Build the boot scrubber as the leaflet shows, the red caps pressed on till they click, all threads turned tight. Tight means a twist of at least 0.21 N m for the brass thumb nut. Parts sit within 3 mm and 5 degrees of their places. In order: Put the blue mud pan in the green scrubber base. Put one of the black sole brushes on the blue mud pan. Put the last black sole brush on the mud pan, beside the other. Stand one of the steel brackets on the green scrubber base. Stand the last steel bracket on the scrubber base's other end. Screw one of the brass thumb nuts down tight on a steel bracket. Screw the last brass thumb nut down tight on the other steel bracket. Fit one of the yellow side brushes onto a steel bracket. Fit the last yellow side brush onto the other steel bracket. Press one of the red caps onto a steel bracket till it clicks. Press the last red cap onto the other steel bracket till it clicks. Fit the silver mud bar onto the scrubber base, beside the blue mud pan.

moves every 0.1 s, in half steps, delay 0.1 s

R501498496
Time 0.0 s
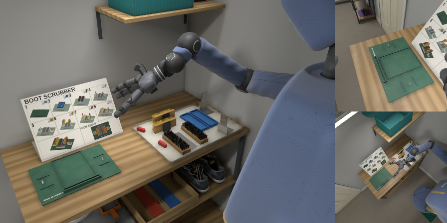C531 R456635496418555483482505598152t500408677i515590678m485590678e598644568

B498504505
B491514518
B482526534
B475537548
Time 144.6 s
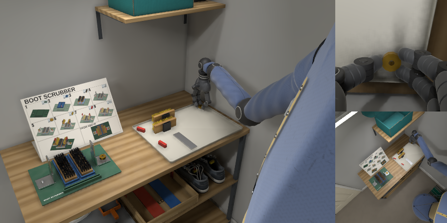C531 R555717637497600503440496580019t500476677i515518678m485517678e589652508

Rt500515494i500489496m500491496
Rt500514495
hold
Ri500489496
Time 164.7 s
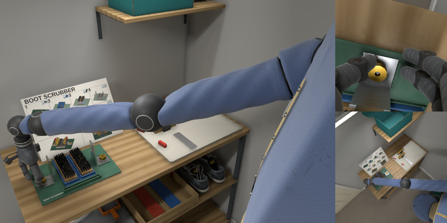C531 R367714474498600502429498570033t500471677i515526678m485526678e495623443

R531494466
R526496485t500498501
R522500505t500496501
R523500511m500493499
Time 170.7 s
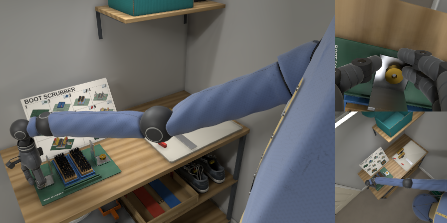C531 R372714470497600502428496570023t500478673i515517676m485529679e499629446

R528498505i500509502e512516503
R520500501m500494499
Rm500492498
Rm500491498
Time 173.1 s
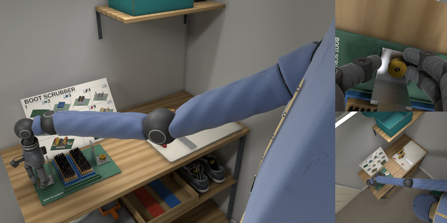C531 R375715472497600502429497570034t500473676i515527678m485532679e502631448

R484496532m500492498
R477496505t500504499m500499500
R473498489t500511498m500502501
R469496492t500515497
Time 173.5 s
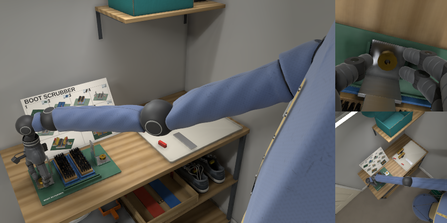C531 R371715475498600501429498570042t500461678i515527678m485524677e494618449

R468496502t500517497e444396479
R482496496t500522495e474454483
R503496478t500529494m500501500e519544496
R522502472e544594502
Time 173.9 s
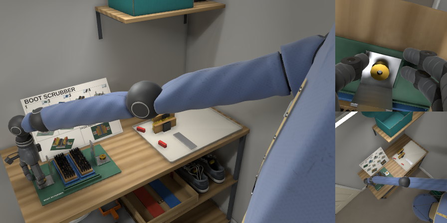C531 R367714474499600501429499570035t500469677i515527678m485526678e490611447

R531500466t500508498
R530498472t500500501
R525496491t500492502
R523498507t500491502
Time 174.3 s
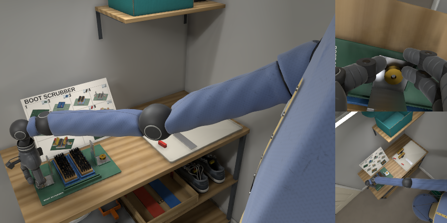C531 R371714470497600502429497570026t500481675i515527678m485531679e499628446

R523500511m500494499
R518498516t500496501m500492498
R502498532m500491498
R486496532m500492498
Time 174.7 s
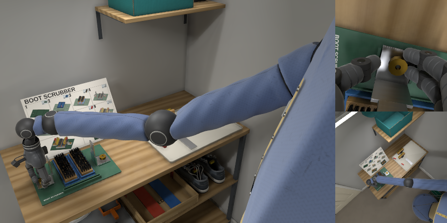C531 R375715474497600502429497570033t500472676i515527678m485528678e501629448

R479496507m500498500
R473498491t500511498m500502500
R469496490t500515498m500503501
R468496500t500518497e442392481
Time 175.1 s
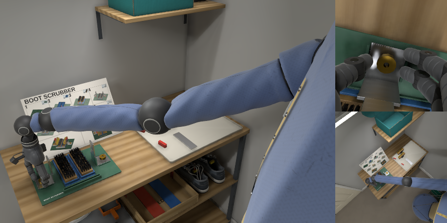C531 R370715475499600501429499570044t500459679i515527678m485525678e492614449

R480496497t500522496e468442484
R501496480t500528494e513532496
R517500474t500530493e540582505
R524498469t500528492e538572503
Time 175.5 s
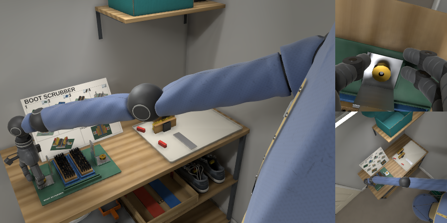C531 R368714473499600501429499570041t500463679i515527678m485526678e492616447

R524498473t500524492e526548501
R521496495t500517494e513524506
R521498507t500499500
R525498509t500487505m500494499
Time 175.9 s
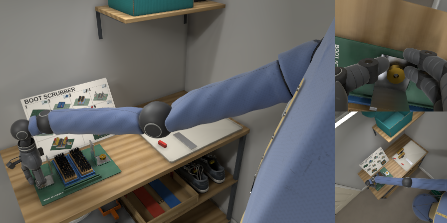C531 R372714471497600502429497570019t500488671i515527678m485532679e498626448

R523498507t500485505m500493498
R513494512502500500500t500489503m500491497
R500492512502496502500m500490497
R497494506502482502500m500493498
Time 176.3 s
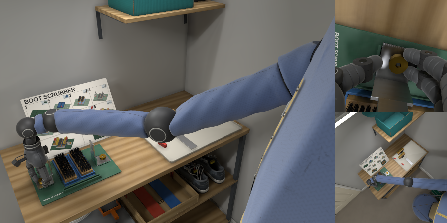C531 R375714474497600503428496570031t500473676i515527678m485527678e501629450

R500498500500470500500m500499500
R500498498500464500500m500503501
R502498498500464500500
R504498497500464500500
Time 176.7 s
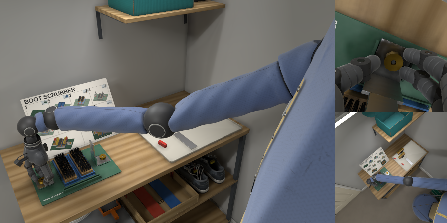C531 R374714475496600502415495552031t500472676i515527678m485525677e500626452

R504500497500470500500
R504500499500484500500t500499501
hold
R502498496
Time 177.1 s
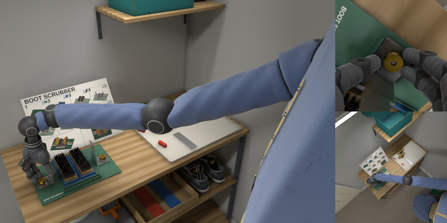C531 R374714475495600502407495537031t500473676i515527678m485526678e499624453

hold
hold
R502496496
hold
Rt500499501
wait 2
Rt500499500
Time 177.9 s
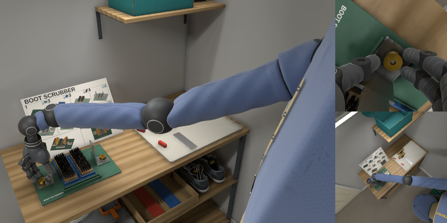C531 R374714475495600502407495537032t500472677i515527678m485526678e499624453

hold
Rt500499499
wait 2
R505498495
hold
Rt500500501
hold
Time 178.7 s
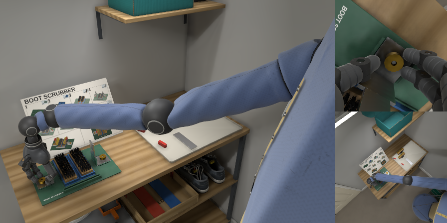C531 R375714475495600502407495537032t500472676i515527678m485526678e499624453

hold
R503498494500502500500t500502500i500497500m500499500
R503498494500506500500t500510500i500489500m500490500
R502500496500510500500t500511500i500488500m500489500
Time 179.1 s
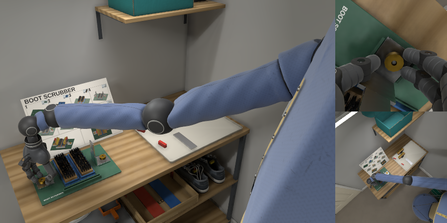C531 R375714474496600501408495538030t500473677i515526678m485526678e499624453

R502500496502516500500t500501499i500499499m500500499
R503500494502524500500t500506496i500495497m500495497
R503502494500532500500t500516491i500488494m500487494
R503500494500536500500t500522490i500482493m500481493e495494495
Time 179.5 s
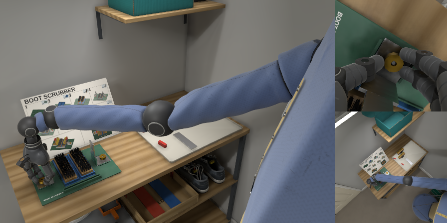C531 R374715474496600502414495551020t500480675i515521677m485523677e500626451

R505498495500536500500i500484494
R503498494500536500500t500521491i500483494m500480493
R502496496500538500500t500520491
R504496497502538500500
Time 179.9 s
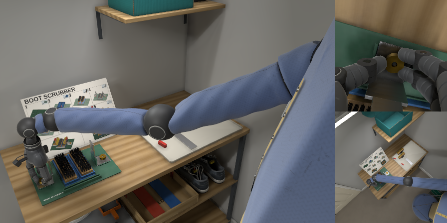C531 R374715474497600503430496572015t500482674i515518676m485522677e500629449

R504498497502538500500
R504498499500538500500
R504498499500536500500
R504498499500524500500
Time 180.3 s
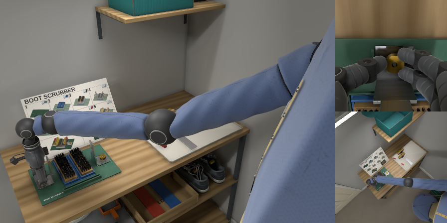C531 R374715474497600504452496588015t500483674i515519677m485522677e501631447

hold
hold
R505496495t500514494i500488496m500485495
R505496493500498500500t500505499i500496499m500495499
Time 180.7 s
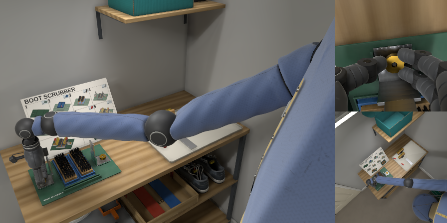C531 R374715474497600504458495591015t500483674i515519677m485522677e501632447

R505496493500486500500t500499500i500501500m500501500
R505496495500474500500t500498500i500502500m500501500
R504496499500468500500t500496499i500502499m500502499
R504494499500466500500t500497500i500501499
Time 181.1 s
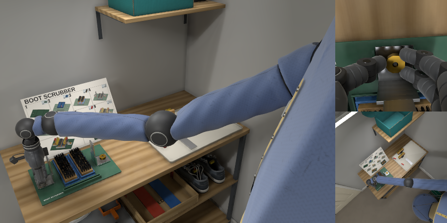C531 R374715473497600504447495585020t500481674i515523678m485525678e502632448

R502494498500466498500
R502494500500466498500
R502494498500466500500
R504496499500466500500e486468516
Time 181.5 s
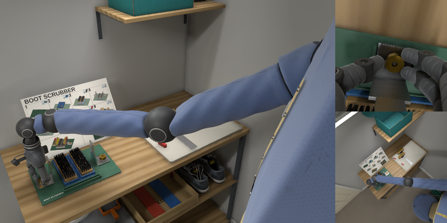C531 R374714474497600503428495569024t500478674i515524677m485526677e501629450

R504494501500466500500i500499500m500498500
R504492501498466500500
R504498499498466500500
R502498498500468500500
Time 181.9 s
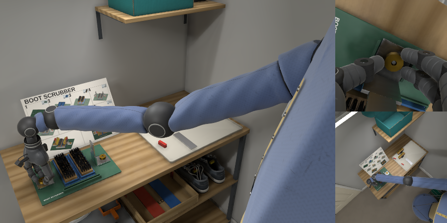C531 R374714474496600502413495548023t500478674i515523677m485525677e499625453

R502498496500480500500
R502496496500492500500t500497501i500501501m500501501
Ri500502501
Rt500497501
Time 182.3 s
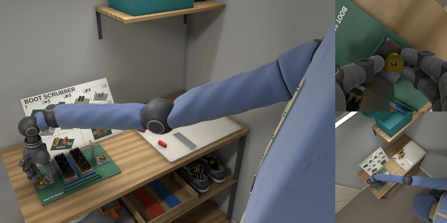C531 R374714474495600502407495536026t500477675i515524678m485525678e499624453

Rt500501501i500497500m500497500
R502496496500504500500t500508501i500490500m500489500
R502496498500506500500t500504499i500496499m500496499
R502496496500512500500t500512495i500490496m500490496
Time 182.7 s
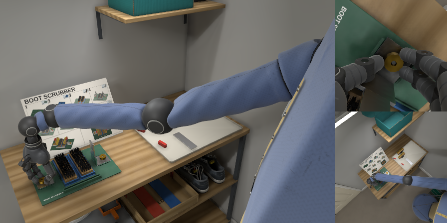C531 R374714475495600502408495539019t500479676i515520678m485521678e499624453

R504498497500516500500t500520490i500484493m500484493
R502498496500524500500t500522490i500483493m500483493
R502498496500530500500t500522490i500481493m500481493
R503498494500534500500
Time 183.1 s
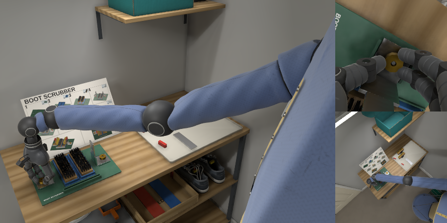C531 R374715474496600502416495554016t500481675i515519677m485520677e500626452

R503498494502536500500
R502498496502538500500
R502498496500536500500
R502498496500528500500
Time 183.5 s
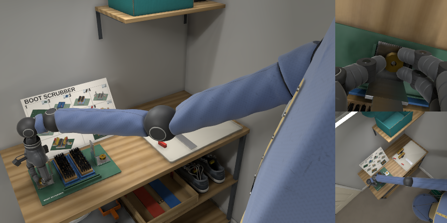C531 R374715474496600503432495574016t500481675i515519677m485520677e501629449

R504498497500520500500
R504498497502516500500
R502496498500500500500
hold
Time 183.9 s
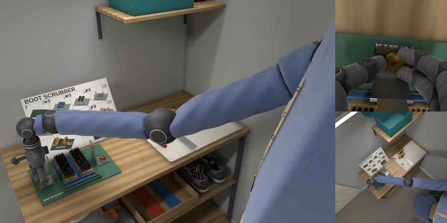C531 R374715474497600503438495579016t500481675i515519677m485520677e501630449

hold
hold
hold
R502496496500508500500
R502498498500514500500
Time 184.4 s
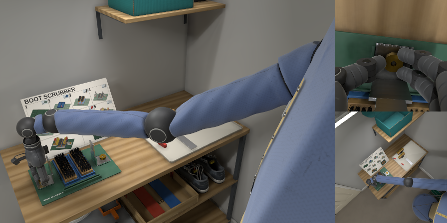C531 R374715474497600503439496579015t500481675i515519677m485520677e501630449

R502498498500518500500
R502498498502518500500
R502496498500498500500
hold
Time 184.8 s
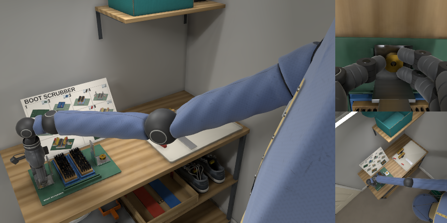C531 R374715474497600503443496582015t500481675i515518677m485519677e501630448

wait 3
Rt500519492i500485495m500485495
R502494498t500508497i500494498m500494498
Rt500499500i500501500m500501500
R502494496t500498500i500502500m500502500
Rt500498500i500503500m500503500
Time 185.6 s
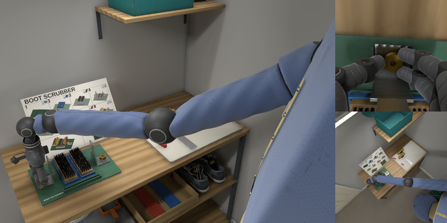C531 R374714474497600503442496582020t500478675i515520677m485521677e501630448

R502494496t500497500i500504500m500503500
R502490496t500488500i500512500m500511500
R502484496t500480501i500523500m500519501
R502462496t500477501i500524501m500522501
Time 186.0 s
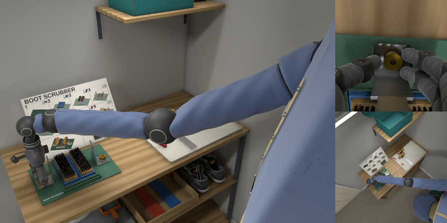C531 R374713474497600503443496582042t500467676i515532678m485531678e501631448

R502436496i500516500m500516500
R501410496i500507500
R502394498500502500500
R507390507498508504500
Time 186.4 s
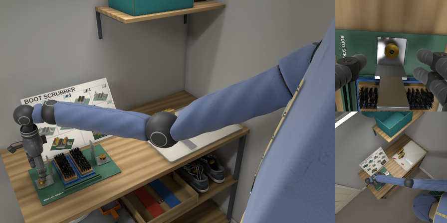C531 R374695475496600503443495582073t500452677i515547678m485547678e502633445

R513400522497514508500
R523428539495522511500
R530454552494530517500
R533476559496532520500
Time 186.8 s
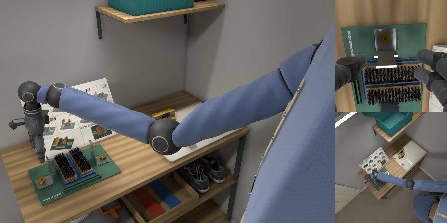C531 R379680483486599500458494590073t500452677i515547678m485547678e506640442

R533482559496532520500
R533486557497534520500
R531486554499534520500
R531486554501532520500
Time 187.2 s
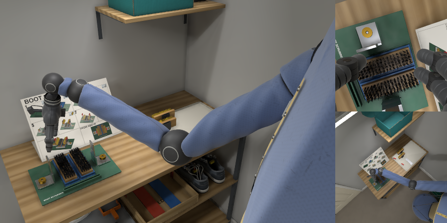C531 R385677496472596503482492598073t500452677i515547678m485547678e516650442

R535486557501532520500
R536486553501534520500
R538486553504536519500
R540488551504536515500
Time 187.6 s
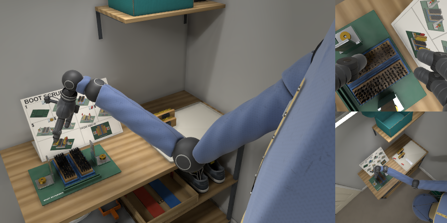C531 R392674508460591512508490599073t500452677i515547678m485547678e527659446

R544492550504536513500
R546492548503536510500
R549492546503536508500
R549494544501538506500
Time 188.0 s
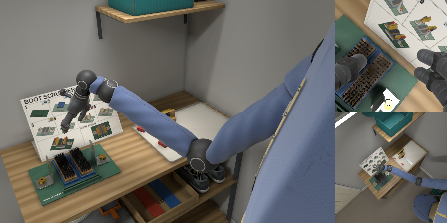C531 R402672520458587525536490593073t500452677i515547678m485547678e539665454

R551496543501538504500
R553494541500538502500
R558496540498538502500
R558498536496538499500
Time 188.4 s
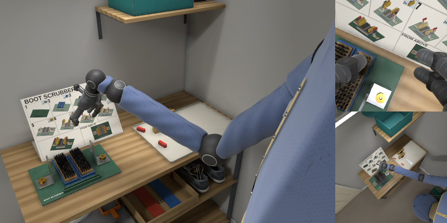C531 R414672530465587536561492579073t500452677i515547678m485547678e550667466

R558500534494538499500
R559500532492538499500
R561500530492538497500e519494527
R560500532492538497500e517494524
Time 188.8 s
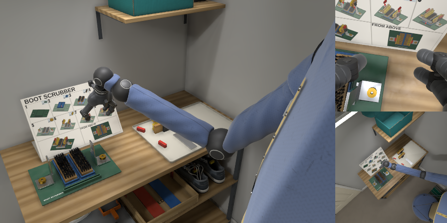C531 R427673538476589540581496559073t500452677i515547678m485547678e557666473

R560500532490538499500e517496522
R560500532490538501500
R561500530492536501500
R563500530492538501500
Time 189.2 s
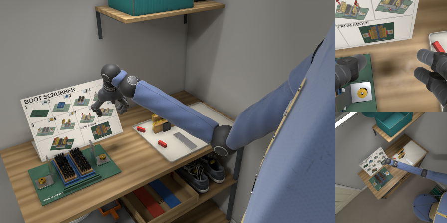C531 R441674545486591538594500534073t500452677i515547678m485547678e562666478

R563500530492538501500
R560500532492538503500
R562500532492538503500
R563500530492538503500
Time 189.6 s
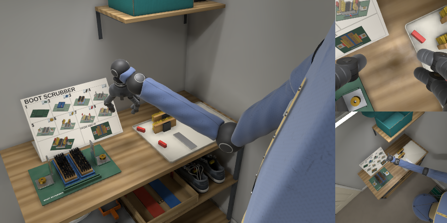C531 R454675552494594535600504506073t500452677i515547678m485547678e567666482

R560500532494536503500
R562502532493536505500
R563502530493538505500
R562500532493538505500e523500511
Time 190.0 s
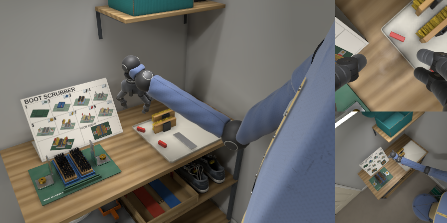C531 R468676559499595530597508478073t500452677i515547678m485547678e574666486

R560498532495538505500
R561500530495538507500
R562500532497538508500
R563500530497536508500
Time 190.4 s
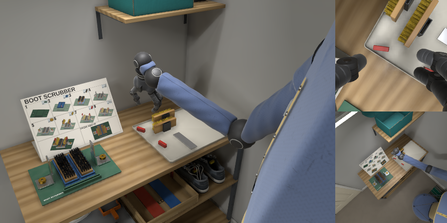C531 R481677567502597526586512451073t500452677i515547678m485547678e581666489

R563500530497536508500
R564502532497538508500
R562508532497538506500
R555530527492534501500
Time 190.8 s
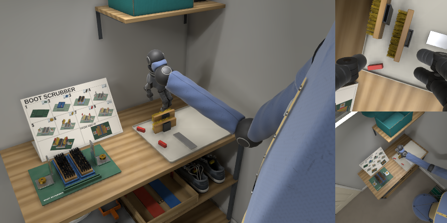C531 R495678574502597523569515429073t500452677i515547678m485547678e589666491

R545554524488528497500
R527570513485516492500
R509572505485506490500
R500560500487502490500
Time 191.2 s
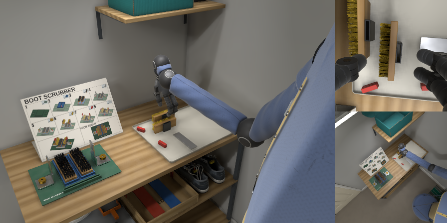C531 R501692578509599511559504419073t500452677i515547678m485547678e587666490

R500544498491500493500
R501522496
hold
R502496496
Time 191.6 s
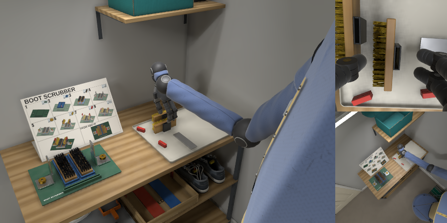C531 R501699578512599507559498419073t500452677i515547678m485547678e585666490

R502496498500500500500
R498498498t500504500i500496500m500496500
R494500501t500505500i500495500m500495500
R491506505500498500500t500505500i500495500m500495500
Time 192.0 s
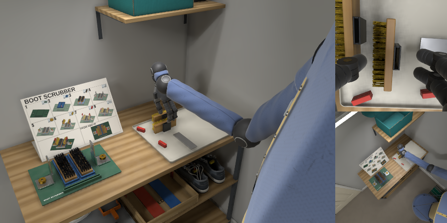C531 R501700578512599506559498419068t500454677i515545678m485545678e584666490

R494514503i500498500m500498500
R498522500t500511498i500492499m500492499
R502532496t500504500i500497500m500497500
R502536496t500499500i500499500m500499500
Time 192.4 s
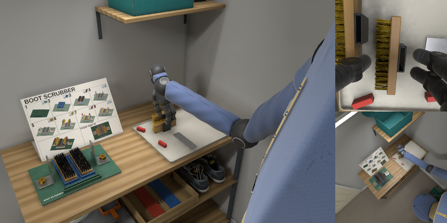C531 R500705579512599506560498420054t500462676i515539678m485539677e583667488

R501532496t500495501m500502501
R500520498i500502500
R500508498
hold
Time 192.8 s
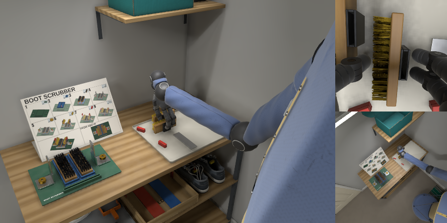C531 R500711579512599506560498420060t500458677i515541678m485541678e582668486

hold
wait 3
R500496498
R498496500
hold
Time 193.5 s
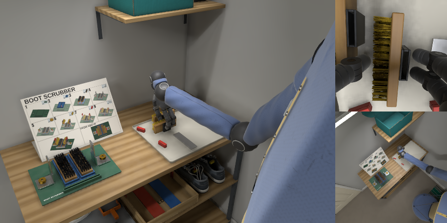C531 R500711579512599506560498420061t500458677i515541678m485541678e582668486

hold
hold
Rt500505500i500495500m500495500
hold
